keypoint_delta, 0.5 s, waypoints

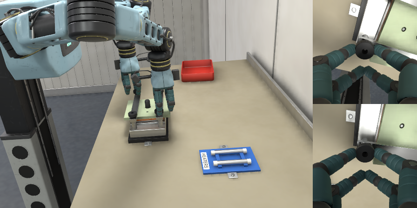R -14 428 876, 0 100 0, -12 0 99, 22, tips 19 -19 130, 19 20 131, -19 6 126, -19 -5 126. L -129 429 1047, -1 100 1, 27 1 -96, 22, tips 18 19 131, 19 -19 131, -19 -7 126, -19 5 126. Base. Camera 530, -4 42 91, 100 9 0

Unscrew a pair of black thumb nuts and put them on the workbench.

R483499516521501541478501462t500516494i500475489m500491495r500509495 L517499487518500541485501457t500485495i500526489m500509495r500490494 B500500500
